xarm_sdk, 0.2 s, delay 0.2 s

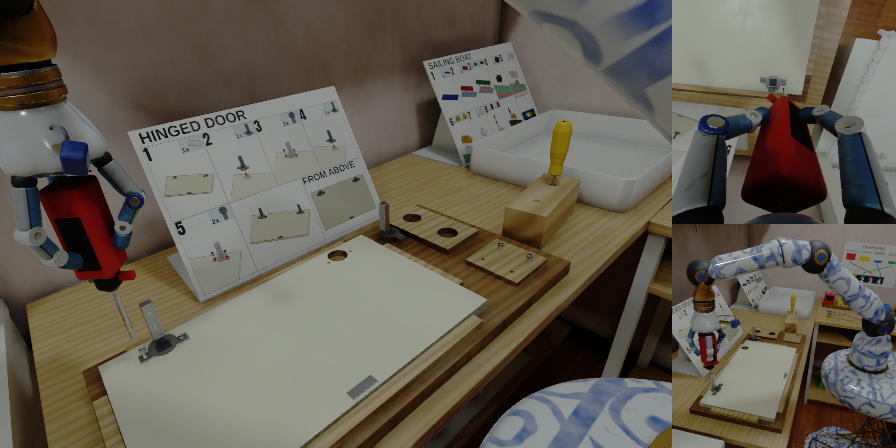R 601 229 213, 2 0 -100, 43 90 1, 41, tips 0 -26 145, 22 15 146, -28 17 146. Base. Camera 136 256 416, 69 -54 -48, -65 -76 -9
arm.set_servo_cartesian([600.9, 228.9, 213.5, 179.3, 0.9, 154.2])
arm.set_gripper_position(245)
arm.move_thumb(0.0, -25.9, 145.4)
arm.move_index(22.3, 14.7, 145.9)
arm.move_middle(-28.2, 16.9, 145.9)
base.move(0.0, 0.0, 0.0)

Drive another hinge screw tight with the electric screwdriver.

arm.set_servo_cartesian([595.4, 226.1, 208.3, 179.3, 0.9, 154.2])
arm.set_gripper_position(155)
arm.move_thumb(-2.0, -4.7, 136.0)
arm.move_index(-9.7, 2.7, 128.8)
arm.move_middle(11.9, -3.9, 119.9)
